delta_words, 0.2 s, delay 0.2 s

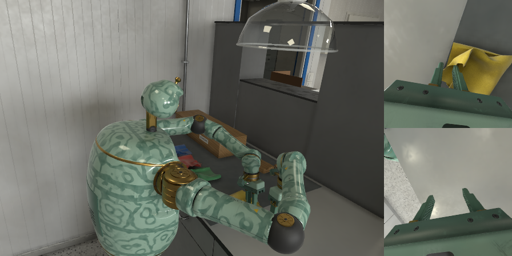R 343 604 785, -1 100 0, 88 1 48, 68. L 299 714 1003, 9 98 -15, -55 18 82, 23. Base. Camera 1644, 2 34 94, 100 -5 0

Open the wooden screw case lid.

R right 0 L right 5 up 26 near 11 tipaway 1 open 3 B500500500
